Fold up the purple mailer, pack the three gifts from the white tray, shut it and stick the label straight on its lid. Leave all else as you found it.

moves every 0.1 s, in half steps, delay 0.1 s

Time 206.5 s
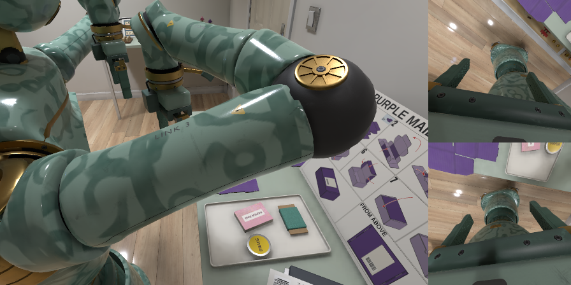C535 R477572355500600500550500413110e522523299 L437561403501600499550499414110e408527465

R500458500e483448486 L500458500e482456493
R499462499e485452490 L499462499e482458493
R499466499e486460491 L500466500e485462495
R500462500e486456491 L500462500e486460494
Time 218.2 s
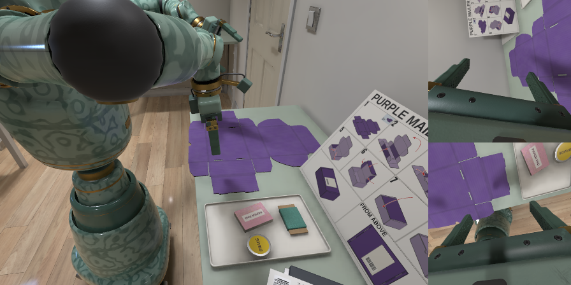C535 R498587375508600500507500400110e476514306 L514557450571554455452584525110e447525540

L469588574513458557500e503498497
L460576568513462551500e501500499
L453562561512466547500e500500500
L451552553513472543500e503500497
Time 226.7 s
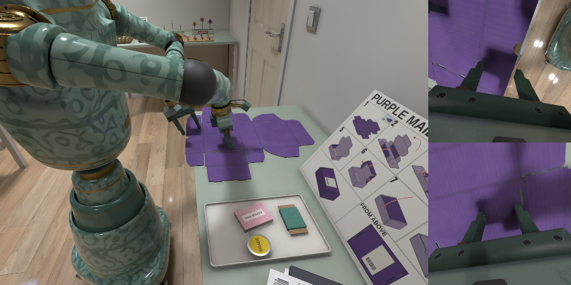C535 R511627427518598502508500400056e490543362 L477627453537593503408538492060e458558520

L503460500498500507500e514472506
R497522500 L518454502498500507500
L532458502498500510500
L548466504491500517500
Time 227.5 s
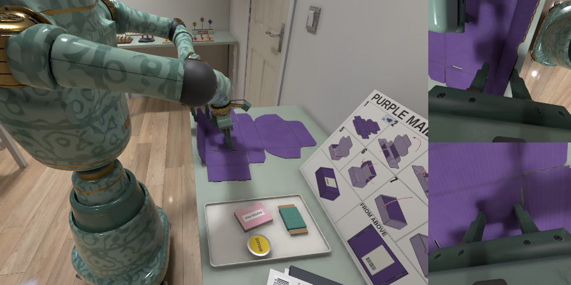C535 R512627427518598502507500400056e490543362 L489615454515599492401514491040e460546525

L556504507477500497500
L555514508486496486500
L552524508493494479500
L544538505498496480500
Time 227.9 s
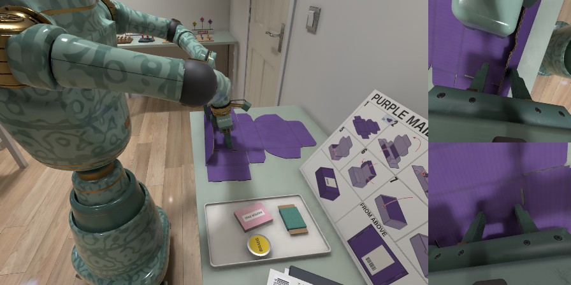C535 R512627427518598502507500400056e490543362 L501616455516596476402514488040e456549527

L531548503500496483500
L525546503
L521540505
hold
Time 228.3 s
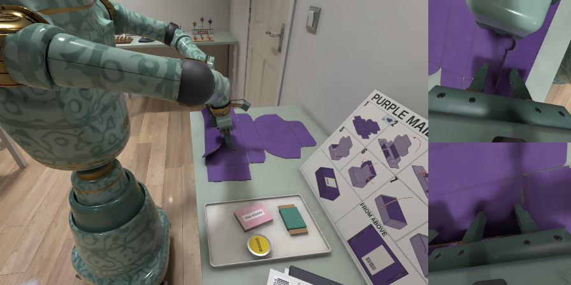C535 R512627427519598502507500400056e490543362 L504619455523594476403521486041e456551527

hold
hold
hold
hold
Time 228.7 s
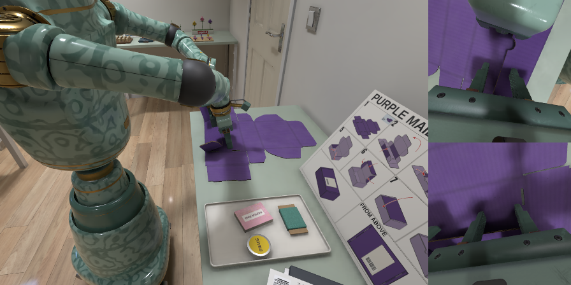C535 R512627427519598502507500400056e490543362 L505621455523594476403520486041e456552526

hold
hold
L493488501506502503500
R499524499 L477458500510502510500
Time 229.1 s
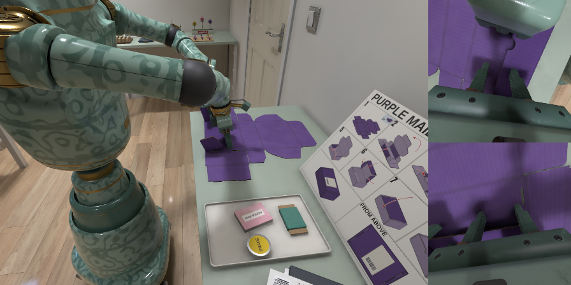C535 R512627427519598502507500400056e490543362 L505621455524594476403521486041e456552526

L470436498511504514500
L466432502510502516500
L453446523504488513500
L438466545498474507460
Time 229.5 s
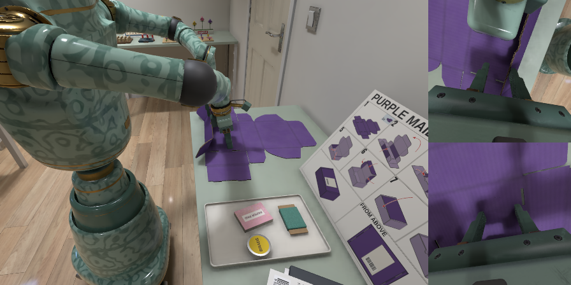C535 R512627427518598502507500400056e490543362 L498607456513598483401511488040e457542529

L425484552497468506500
L420500546494466506500
L423524538494466506500
L433546531496466504500
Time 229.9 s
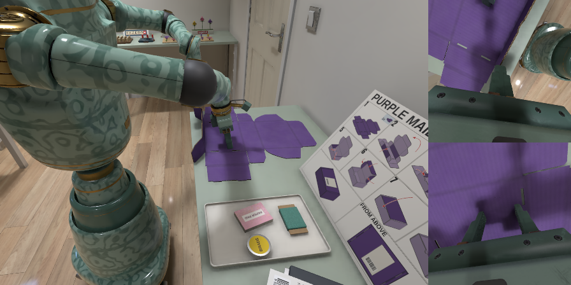C535 R512627427518598502507500400056e490543362 L484604465514598483406508467000e447540538

L463570519496466504500
L495582513496466507500
L529562536496468510500
L557532559495472513500
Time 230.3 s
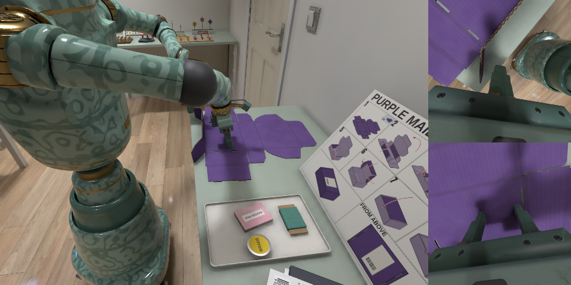C535 R512627427518598502507500400056e490543362 L475618470515598484418503443000e439546541

L580512543495472515500
L592502506495472518500e559496469
L580498462491472520500e572502453
L557498432487472518500e566510448
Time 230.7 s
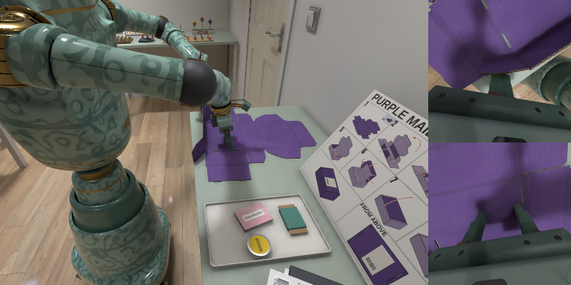C535 R512627427518598501507500400056e490543362 L492622476506598482435490425000e448546536

L523498423486472517500
L493500426487472518500
L476502446491470514500
L471502464496472510500
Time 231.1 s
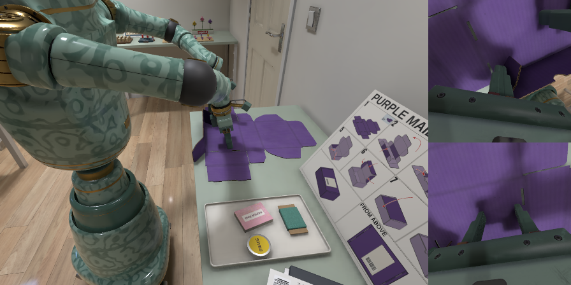C535 R512627427518598501507500400056e490543362 L495622460497596473455475414000e455548529

L481502483498484504500
hold
L497502497499500501500
hold
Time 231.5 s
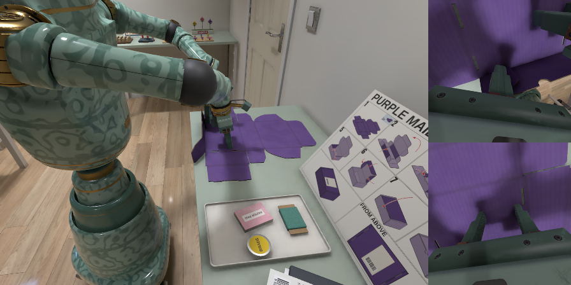C535 R512627427518598502508500400056e490543362 L492622458498596473465474410000e455548529

L501500499500500503500
R499522499 L517498514504492502500
R499520496 L535496536507484502540
L544494563511480503540
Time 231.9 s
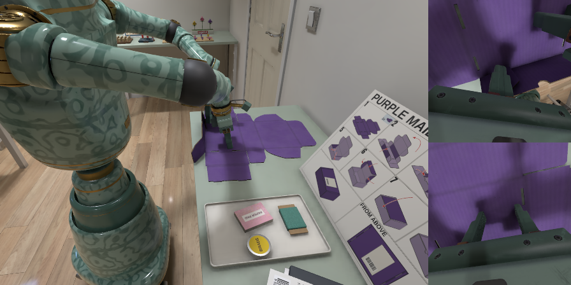C535 R512627427518598502508500400056e490543362 L495622460498597475470475408000e456547529

L546492580511478503540
L552492583513480502540
L559490576513480502538
L577488545513478502500
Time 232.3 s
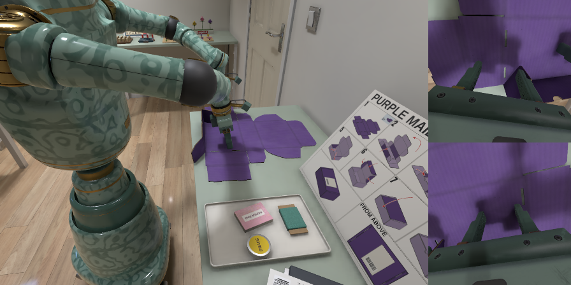C535 R512627427518598502508500400056e490543362 L505620477500599483485483403090e455543530

L593490516513478502500
L598500495513480502500
L589516484511480500500
L557530484508486500500
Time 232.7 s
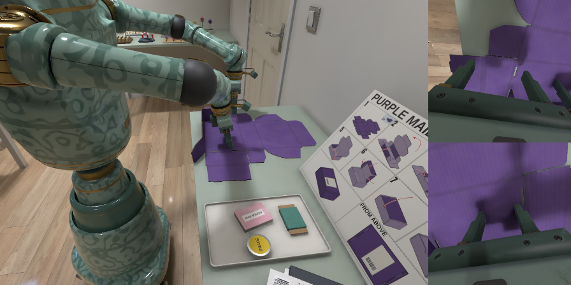C535 R512627427518598502508500400056e490543362 L522619480500600491500491400090e464543520

L523538492
L507536499503500497500
L501528499
L501516499
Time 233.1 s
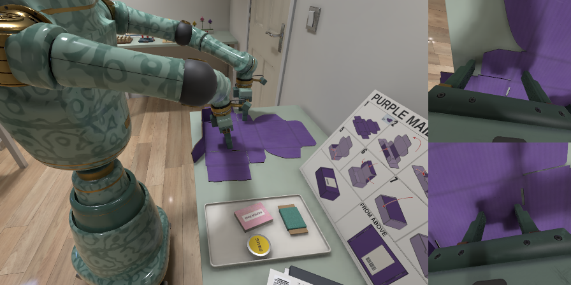C535 R512627427518598502508500400056e490543362 L530626478500600495506495400090e470548510

hold
hold
R499522496 L500502494
L500500489497502500500
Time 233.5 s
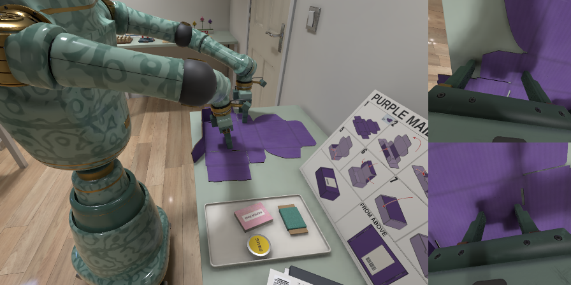C535 R512627427518598502508500400056e490543362 L530627478500600496506496400090e470548510

L500498483
L500498483
L503490489
L502480490
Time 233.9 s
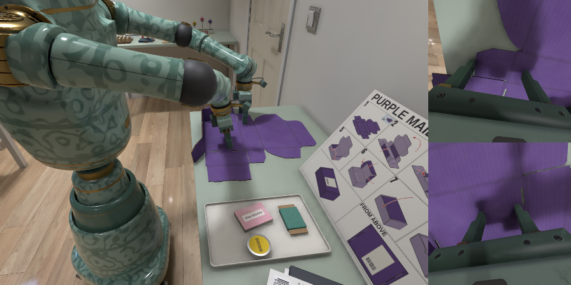C535 R512627427518598502508500400056e490543362 L530627476500600495505495400091e470548509

L502472487e507478504
L502470484
L502470482
L502472479
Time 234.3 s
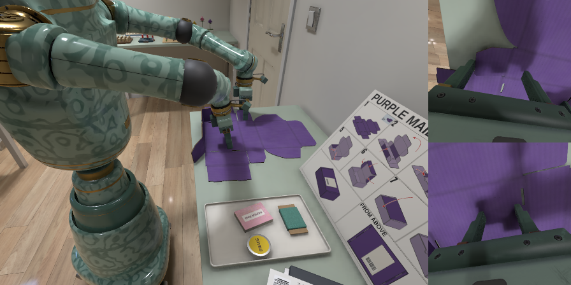C535 R512627427518598502508500400056e490543362 L530621474500600495505495400091e471543510

L503476477
L503482483
L501506516492500500500
R499524496 L499528551489500500500
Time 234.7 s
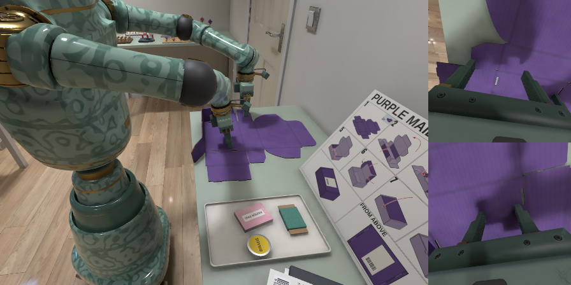C535 R512627427518598502508500400056e490543362 L530616471500600494505494400090e471542511

L499546545486500500500
L501548518484500498500
L503528494484500498500
L503502483483500500500
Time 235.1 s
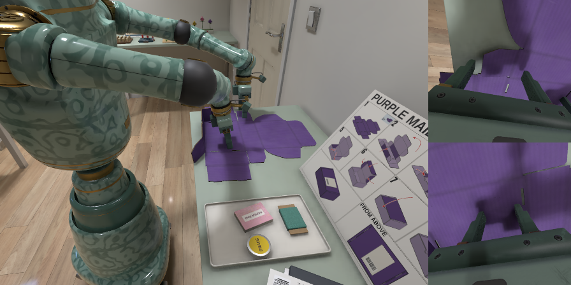C535 R512627427518598502508500400056e490543362 L529624478501599485505485401090e468547514

L502482479480500500500
L502470479480500500500
L503462477486500500500
L502462470497502500489
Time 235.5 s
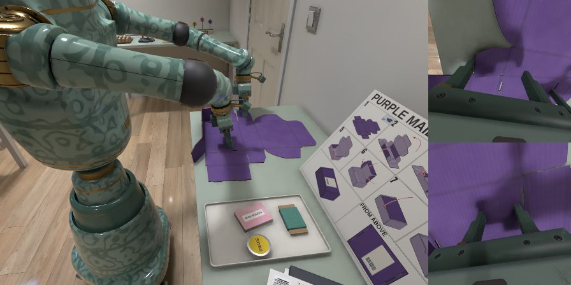C535 R512627427518598502508500400056e490543362 L530620475502596471505471405091e466547517

L502470465511502500500
L504482463523500500470
L503492469524498496500
L502498479519498490500
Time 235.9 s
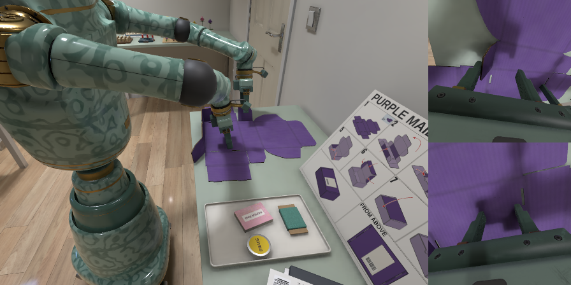C535 R512627427518598502508500400056e490543362 L530614468502598478505478403060e469544514

L502500484513498488500
L503502483512498489484
L503508472507500493500
L504514460497500497495
